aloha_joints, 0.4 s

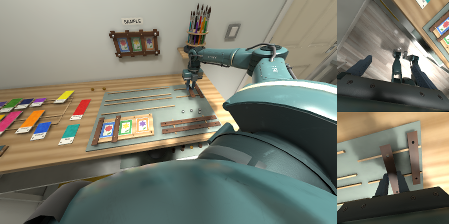R joints 87 72 -100 71 -87 77 30, 458 -543 916, 0 -1 -100, -50 -86 0, 23. L joints 112 65 -85 125 -67 104 -116, 331 251 1129, 0 0 -100, 0 -100 0, 110. Torso joints 422. Base. Head -40 48. Camera 90 -51 1348, 51 -43 -74, -64 -77 0
[1.959, 1.137, -1.488, 2.190, -1.175, 1.822, -2.029, 1.00, 1.523, 1.256, -1.751, 1.248, -1.518, 1.348, 0.516, 0.21, 0.422, 0.000, 0.000, 0.000, -0.698, 0.836]

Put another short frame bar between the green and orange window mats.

[1.957, 1.139, -1.489, 2.192, -1.178, 1.819, -2.029, 1.00, 1.572, 1.231, -1.782, 1.550, -1.570, 1.360, 0.847, 0.17, 0.423, 0.000, 0.000, 0.000, -0.695, 0.835]
